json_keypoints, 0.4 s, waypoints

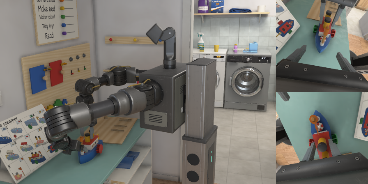R 487 138 117, 0 0 -100, 97 25 0, 44. L 453 277 105, 20 -76 -62, -97 -25 0, 101. Base. Camera -526 1385 792, 46 -85 -26, -88 -48 -2
{"right": {"points": [486.8, 138.3, 236.5, 456.1, 129.9, 116.5, 517.8, 145.6, 116.5]}, "left": {"points": [429.3, 368.3, 178.9, 394.1, 261.7, 104.8, 511.8, 291.8, 105.3]}, "base": [0.0, 0.0, 0.000]}

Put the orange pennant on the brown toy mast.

{"right": {"points": [483.8, 124.4, 281.0, 453.1, 116.0, 161.0, 514.8, 131.7, 161.0]}, "left": {"points": [429.3, 368.4, 178.9, 394.1, 261.9, 104.8, 511.8, 291.9, 105.3]}}
